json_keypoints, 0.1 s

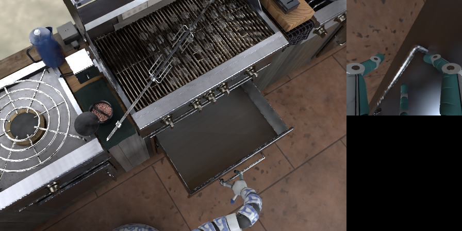R 662 -464 425, 44 43 -79, 56 55 62, 95, tips 0 -57 147, 48 28 147, -48 27 147. Camera 335 -166 2313, 32 7 -94, 23 -97 1
{"arm": {"points": [608.3, -515.9, 519.7, 629.3, -496.3, 389.7, 693.7, -432.6, 460.7], "thumb": [0.0, -56.7, 147.3], "index": [47.6, 27.6, 147.2], "middle": [-47.5, 27.3, 147.4]}}

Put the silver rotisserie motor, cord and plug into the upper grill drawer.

{"arm": {"points": [589.8, -522.7, 564.1, 604.9, -516.4, 420.2, 692.5, -428.6, 524.6], "thumb": [0.0, -81.9, 147.1], "index": [70.8, 40.7, 146.7], "middle": [-71.2, 41.4, 146.9]}}
